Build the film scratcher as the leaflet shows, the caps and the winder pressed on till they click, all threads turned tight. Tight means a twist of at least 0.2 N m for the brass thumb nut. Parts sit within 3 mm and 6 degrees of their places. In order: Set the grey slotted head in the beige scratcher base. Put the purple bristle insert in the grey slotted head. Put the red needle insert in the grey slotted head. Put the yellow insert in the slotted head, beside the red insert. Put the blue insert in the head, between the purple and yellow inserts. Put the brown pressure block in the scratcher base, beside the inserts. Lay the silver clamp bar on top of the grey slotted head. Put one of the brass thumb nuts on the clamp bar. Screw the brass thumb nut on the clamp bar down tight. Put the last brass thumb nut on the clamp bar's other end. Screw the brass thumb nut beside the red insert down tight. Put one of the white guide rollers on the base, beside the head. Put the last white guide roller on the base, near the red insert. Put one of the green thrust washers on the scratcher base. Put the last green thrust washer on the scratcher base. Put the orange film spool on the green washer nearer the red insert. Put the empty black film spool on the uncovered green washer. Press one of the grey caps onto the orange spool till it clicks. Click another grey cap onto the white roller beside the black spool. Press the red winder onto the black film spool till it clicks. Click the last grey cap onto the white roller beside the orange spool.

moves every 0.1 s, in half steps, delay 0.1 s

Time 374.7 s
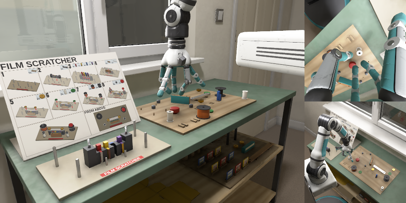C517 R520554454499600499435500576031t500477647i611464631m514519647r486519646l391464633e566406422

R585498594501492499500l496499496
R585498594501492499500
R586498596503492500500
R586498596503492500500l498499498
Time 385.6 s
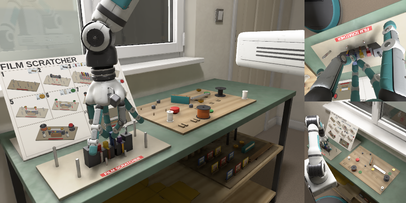C517 R468568394502600500416502554009t500490647i601467639m507510647r492511646l401468641e534428392

R503514500i500500499
R503514500500504500500r503496498l495499496
R503512500i499500501
R503510500
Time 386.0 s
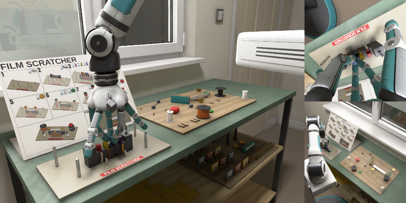C517 R468571394501600499422502563009t500489647i602467638m507510647r492512646l400467640e533430393

hold
Ri499500500r503495497l495498496
Ri501500499
hold
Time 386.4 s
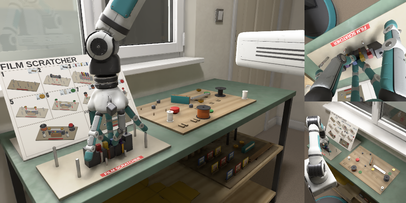C517 R468573394501600499422502563009t500490646i601467639m508510647r492512646l398467639e532431393

Rt500502499i501500500m498499499r502496498l497499498
Rt500501500i499500501m499500500r501499500l499500500
R501496499t500499500m500501500r500501500l501501501
Rr500501500
